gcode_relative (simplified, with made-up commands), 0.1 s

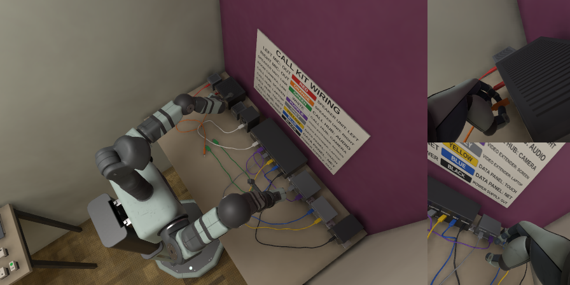R 480 -218 209, 9 21 -97, 94 -33 2, 12, tips 12 22 104, 12 57 105, 6 37 62, -8 34 55. L 597 415 36, 33 4 -94, 13 -99 0, 1, tips 13 -28 90, 16 -46 91, 6 -38 53, -8 -36 47. Base. Camera 185 -386 1411, 16 39 -91, 83 -55 -9

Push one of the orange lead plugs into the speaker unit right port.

T1 G91 G1 X0.0 Y0.0 Z0.0 A0.0 B0.0 C0.0 S12.7
T2 G91 G1 X1.9 Y-0.3 Z-0.1 A0.0 B0.0 C0.0 S0.0
T2 M100 (thumb) -0.3 -1.3 -1.0
T2 M100 (index) 0.4 1.0 -0.8
T2 M100 (ring) 0.0 -1.4 -0.7
